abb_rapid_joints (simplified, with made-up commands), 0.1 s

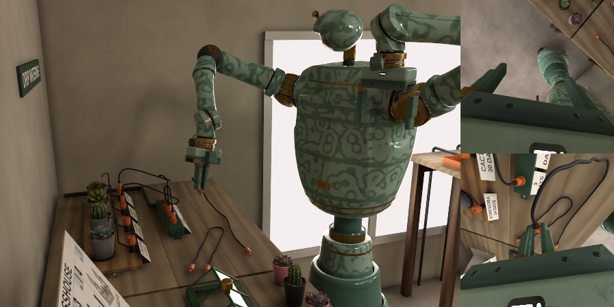R joints 128 38 -148 114 101 -44 163, 468 -233 165, 23 9 -97, -97 -9 -24, 13. L joints 169 59 -137 119 -91 116 -172, 330 309 431, 0 0 -100, 1 -100 0, 110. Torso joints 393. Base. Camera 1240 855 613, -62 -75 -25, -77 64 -1
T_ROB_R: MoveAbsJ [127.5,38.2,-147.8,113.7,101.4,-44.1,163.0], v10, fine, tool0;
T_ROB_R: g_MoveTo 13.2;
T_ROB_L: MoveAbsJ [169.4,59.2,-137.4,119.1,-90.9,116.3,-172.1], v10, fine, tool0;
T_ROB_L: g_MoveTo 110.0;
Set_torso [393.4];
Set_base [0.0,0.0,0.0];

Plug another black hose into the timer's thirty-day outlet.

T_ROB_R: MoveAbsJ [129.4,44.5,-148.1,116.0,96.1,-58.0,160.5], v400, fine, tool0;
T_ROB_R: g_MoveTo 0.0;
Set_base [0.1,0.1,0.0];
